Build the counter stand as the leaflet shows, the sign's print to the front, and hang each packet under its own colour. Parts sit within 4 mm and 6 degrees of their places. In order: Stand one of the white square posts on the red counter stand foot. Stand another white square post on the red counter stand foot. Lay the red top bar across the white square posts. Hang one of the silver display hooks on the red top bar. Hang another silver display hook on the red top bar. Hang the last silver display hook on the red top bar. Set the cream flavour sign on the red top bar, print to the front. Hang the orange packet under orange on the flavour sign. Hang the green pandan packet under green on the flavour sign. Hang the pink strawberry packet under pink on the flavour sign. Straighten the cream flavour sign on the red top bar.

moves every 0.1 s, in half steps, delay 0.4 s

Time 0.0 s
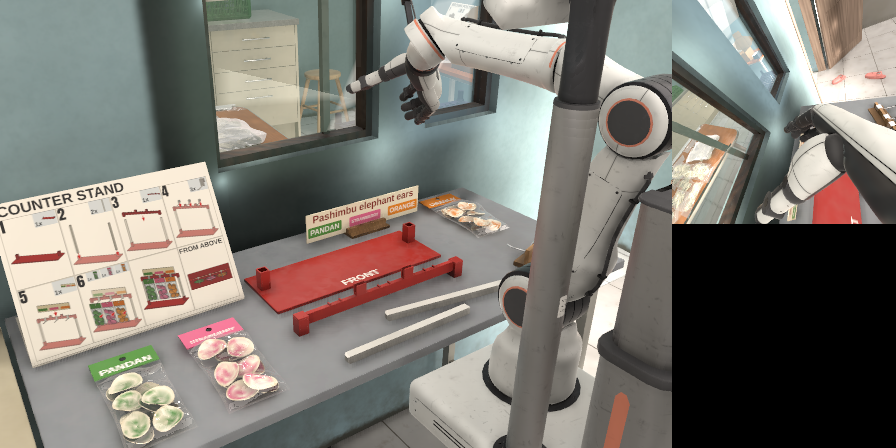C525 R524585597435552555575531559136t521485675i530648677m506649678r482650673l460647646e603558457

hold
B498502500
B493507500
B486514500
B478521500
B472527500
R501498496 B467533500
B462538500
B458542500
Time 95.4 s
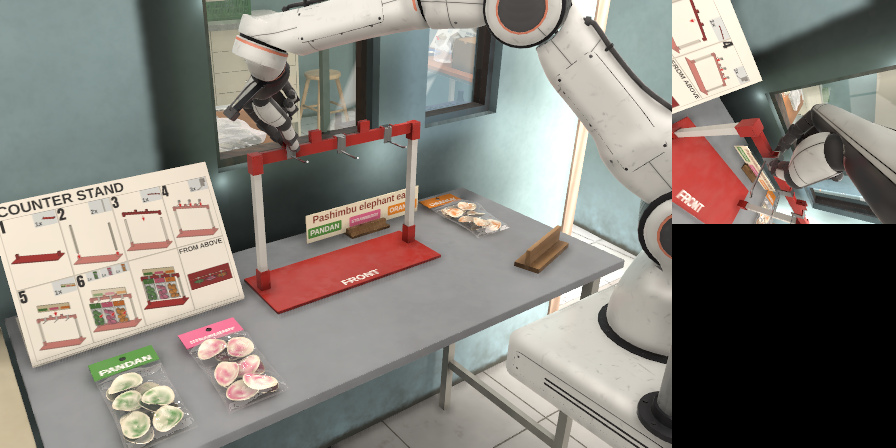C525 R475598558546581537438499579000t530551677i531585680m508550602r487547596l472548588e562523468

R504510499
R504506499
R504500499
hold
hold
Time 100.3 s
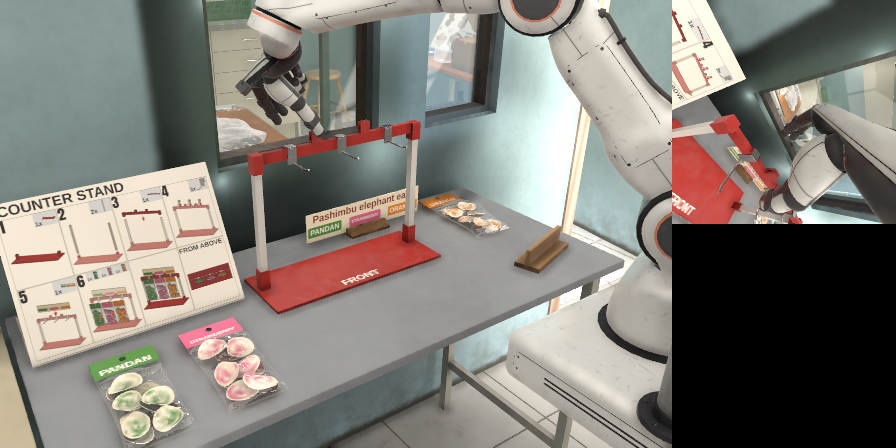C525 R480589564541584534438498579113t522501677i534634679m509637678r486557594l470556585e568520469

R575500579484502516500t500509500i500488500m500488500
R575502577484500516500t500508500i500488500m500488500
R577504578484500516500t500508500i500488500m500488500
R579508578486502517500t500508500i500488500m500488500
R580512573486502517500t500508500i500488500m500488500
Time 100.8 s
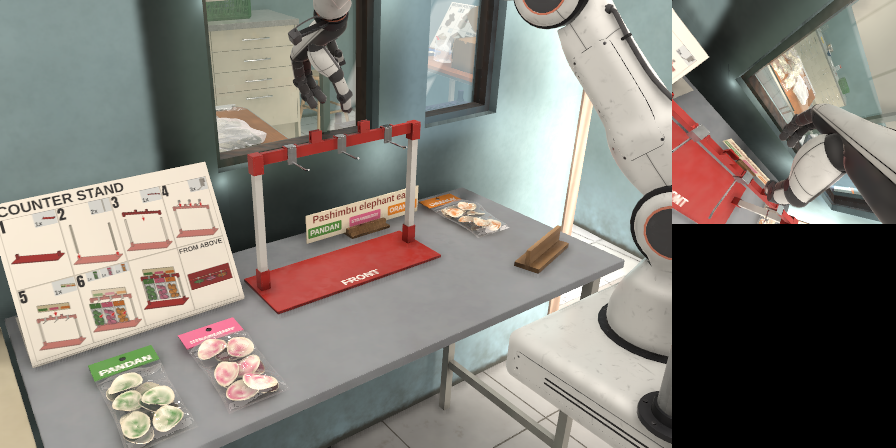C525 R498585586532593516439507579078t522520677i534621678m509617678r486557594l470556585e576520481

R580514573487500519500t500509500i500487500m500488500
R579522571488500521500t500509500i500488500m500495500
R580528567488502521500t500508500i500494500m500496500
R578542561488502523500t500503500i500496500
R569558552487502525500t500499500m500499500
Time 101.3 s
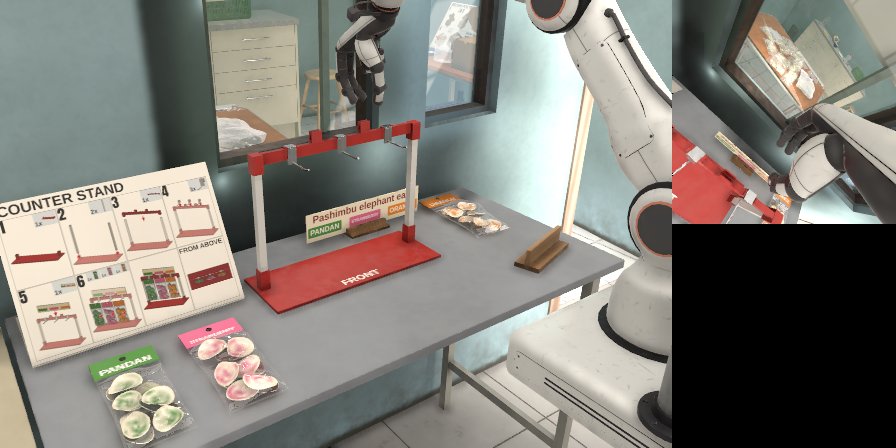C525 R518588606518598501438510578045t522533677i534601678m509597678r486557594l470556585e585524494

R555576539485504526500t500505499i500496499m500497499r500500498l500500499
R540590525485504524500t499500500i500499500m499500500r499500500l501500500
R522598516486506523500t500504499i500498499m500498499r500500499l500500499
R508602512486508523500t500499500i500502500m500501500r500500501l500500501
R496602514488508523500
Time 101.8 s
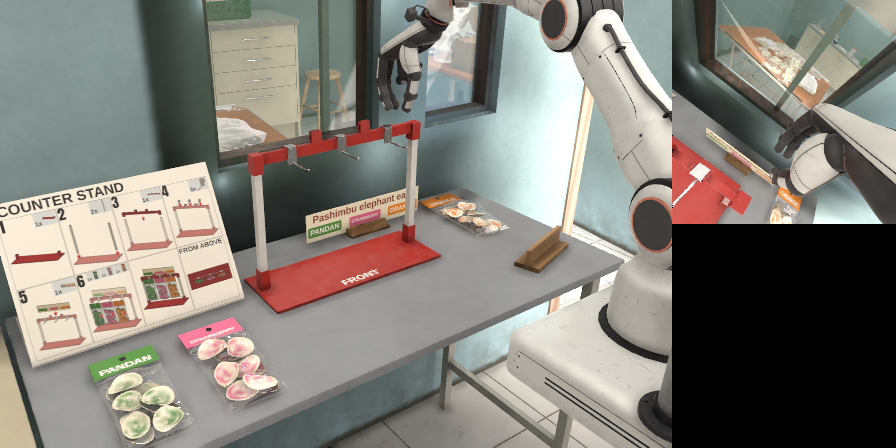C525 R538599623498599489437508577026t522542677i534589678m509590678r486557594l470556585e595535509

R488602516490508522500t500499501m500501501
R481594519492510519500
R477590520493510519500
R476576518497508516500
R483556514497506511500
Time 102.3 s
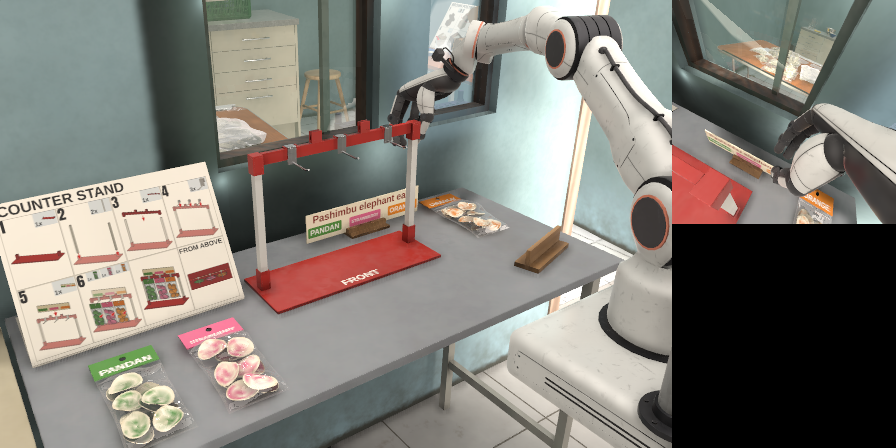C525 R542625628475594475439505579024t521544676i534589678m509589677r486557594l469556585e601549520

R489528506500506506500
R494510500
hold
hold
hold
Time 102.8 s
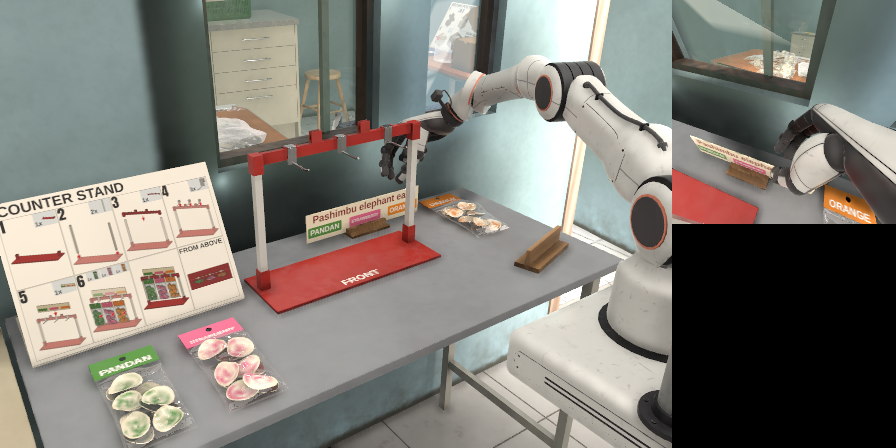C525 R536647633460587471444501583024t521544677i534589678m509589678r486557594l469556585e601569528

hold
hold
R499496496
R496496495
hold
hold
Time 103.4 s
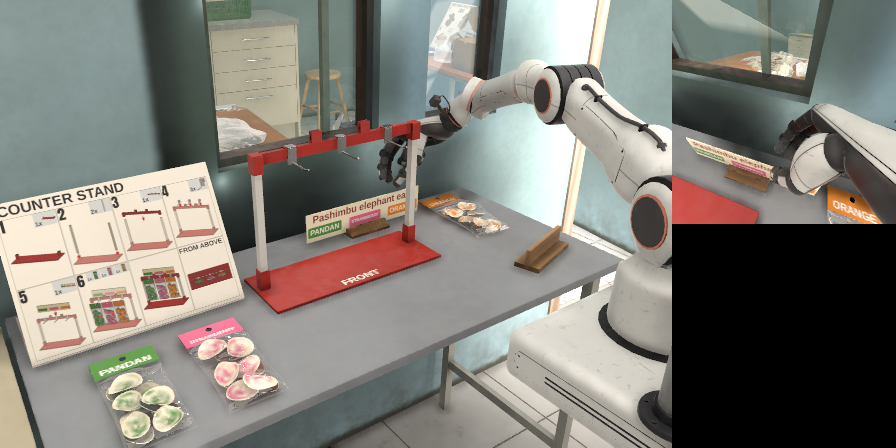C525 R535649634458587473445500584024t521544677i534589678m509589678r486557594l469556585e601568528

hold
R501520497
R501544497
R501556497
R501552497501500502500
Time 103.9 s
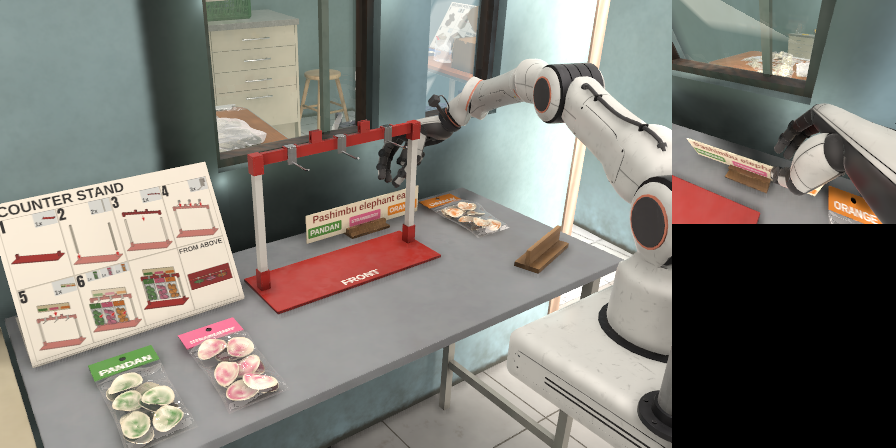C525 R534649634458587473445500584024t521544677i534589678m509589678r486557594l469556585e601568527

R501542497
R501528497
R499514498
hold
hold
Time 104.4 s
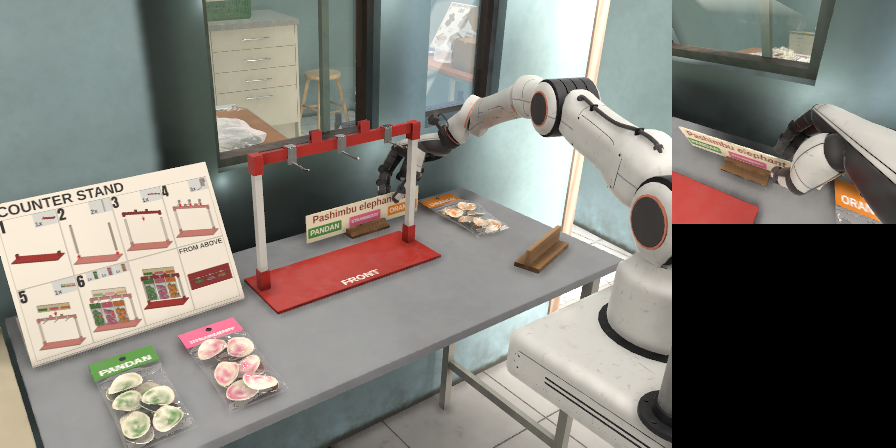C525 R534661633458586472445500584024t521544677i534589678m509589678r486557594l469556585e600575529

R501498497
hold
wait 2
R501498497
hold
hold
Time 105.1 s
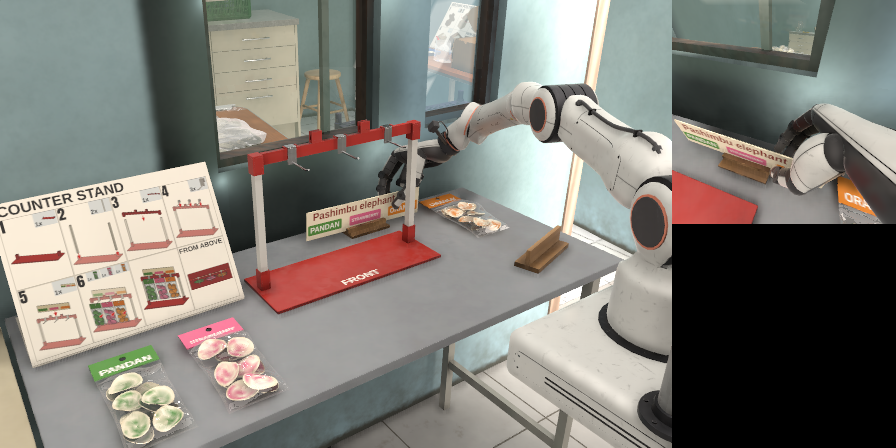C525 R534664633458586473445500584024t521544677i534589678m509589678r486557594l469556585e600577529

Rt500506500i500496500m500495500
hold
Rt500506500i500496500m500495500
Rt500505500i500496500m500495500
Rt500505500i500496500m500495500
Rt500505500i500495500m500494500
Rt500505500i500495500m500494500
Rt500505500i500495500m500494500
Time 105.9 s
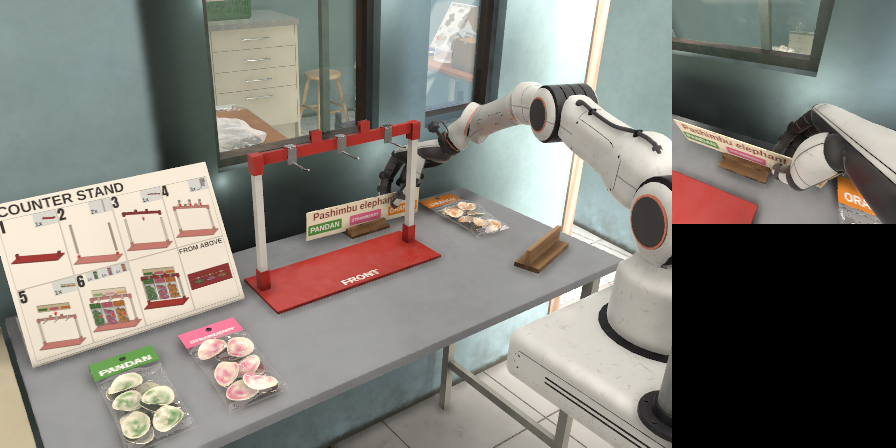C525 R534664633458586473445500584013t522550677i534585678m509584678r486557594l469556585e601577529

Rt500501499i500495500m500499499
R501498497i500495500m500500499
Rt501512496i499496498m499494497r500500498l501500498
Rt502523492i498493496m499489495r500500496l501500496
Rt503531488i497490495m499486493r500500496
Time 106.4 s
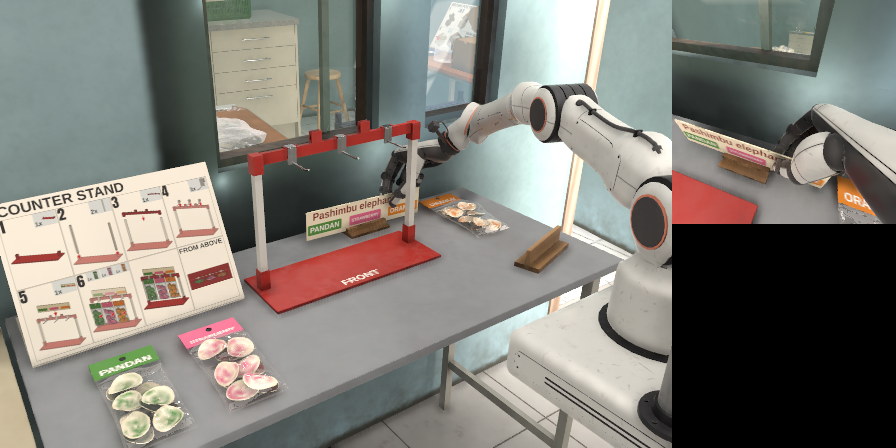C525 R534664634458586473445500584000t522555678i534578678m509577679r486557594l469556585e601577529

Ri497488495r500500496l501501496
Rt502527489i497487495m499486493r500500496l501501496
Rr500500496
Rr500501496l500501497
Rr500501496l500501497
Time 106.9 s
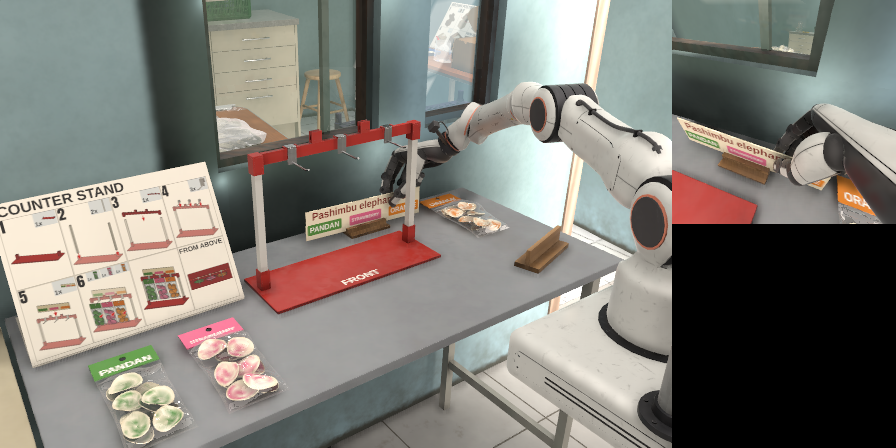C525 R535664634458586473445500584000t522558676i534577678m509576678r486557590l470556581e601577529

hold
R501488497r499501496l500501497
R501470497
R498450494
R496436489r500502498l500501499
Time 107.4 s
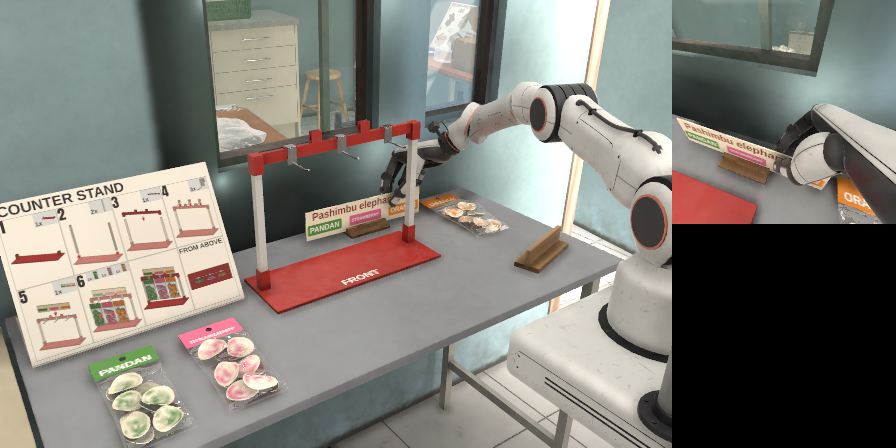C525 R535664634458586473445500584000t522558676i534577678m510576678r487558584l470558576e601577529

R492424482
R486412475
R480404469
R476404466
R476404464499498503500
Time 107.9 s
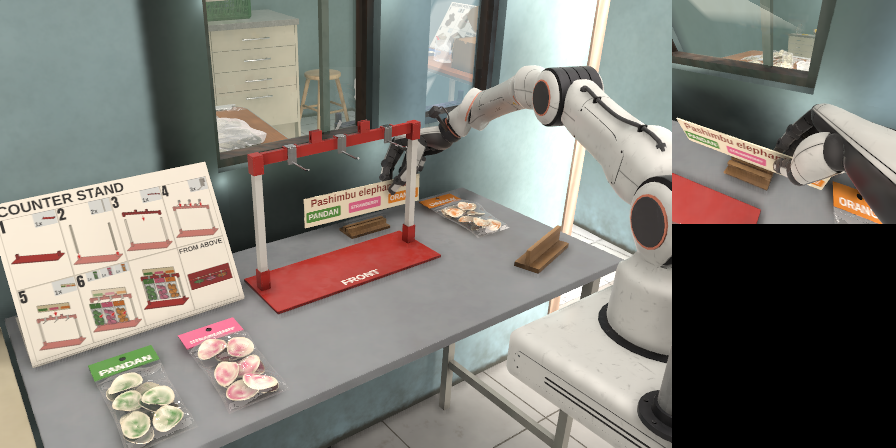C525 R534653632458586473446500584000t522558676i534577678m510576678r486559580l469559573e601569528

R475404462
R475406462501500502500
R474406458
R477408455501500502500
R480408452
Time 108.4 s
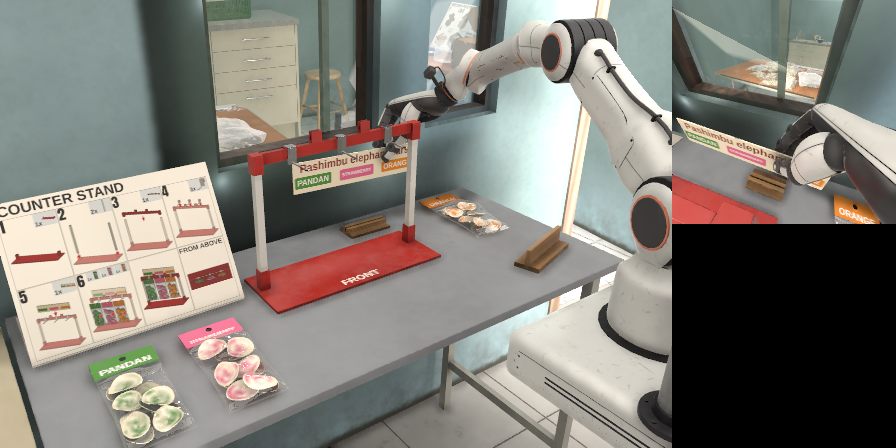C525 R528627624457586474446499584000t522558676i534577678m510576678r486560580l469560572e599548519

R482408449501498502500
R483412447503498501500
R487418441503498501500
R488420437
R492426429500498500500
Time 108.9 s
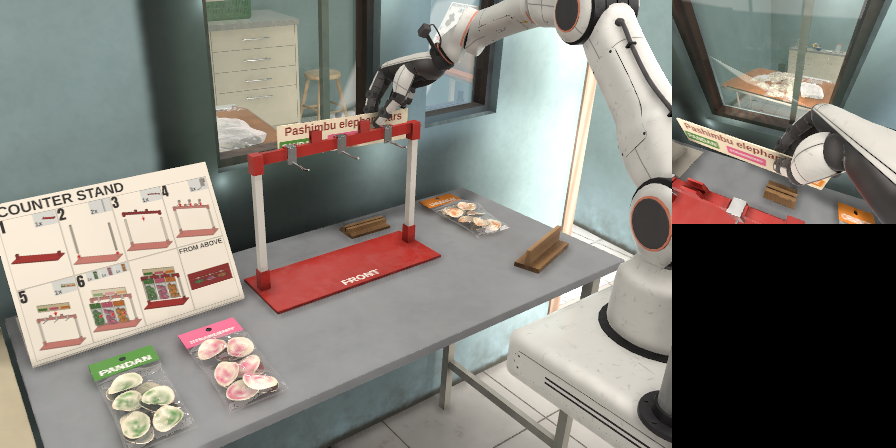C525 R522602613455586476447496585000t522558676i534577678m510576678r486560580l469560572e599530507

R497440423501496497500
R502454428501494497500
R505474444499494496500
R505488463497494497500
hold
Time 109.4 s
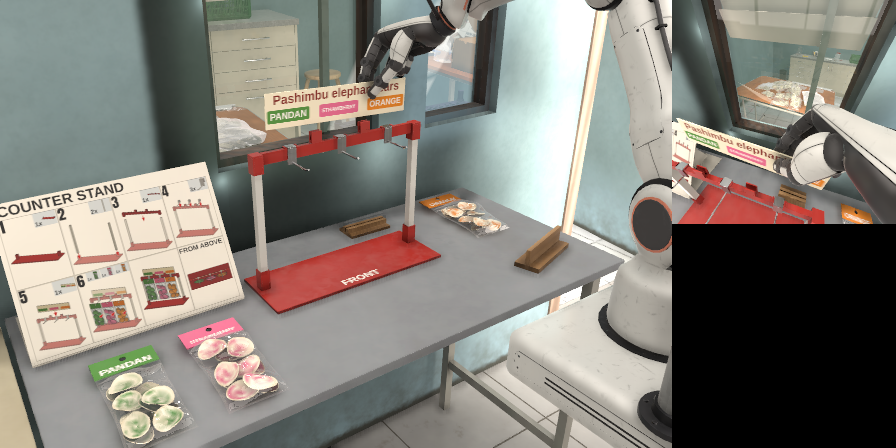C525 R518581596454586478447493584000t522558676i534577678m510576678r486560580l469560572e601515489

Rt503526490m498485493r499501500
R502498499
hold
hold
R502508499
